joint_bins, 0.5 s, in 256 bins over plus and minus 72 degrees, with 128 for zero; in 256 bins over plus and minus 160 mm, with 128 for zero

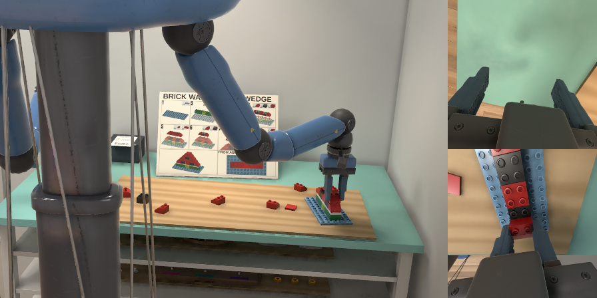R joints 56 28 72 0 -100 -61, 369 -649 82, -1 0 -100, 8 -100 0, 30. L joints -3 14 99 0 -113 3, 508 194 112, 0 0 -100, 0 -100 0, 94. Torso joints 725. Base. Camera -1308 -228 767, 95 -5 -31, -4 -100 4

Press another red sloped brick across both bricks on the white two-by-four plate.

128 129 123 128 132 128 0 127 128 127 128 128 128 255 128 128 128 128
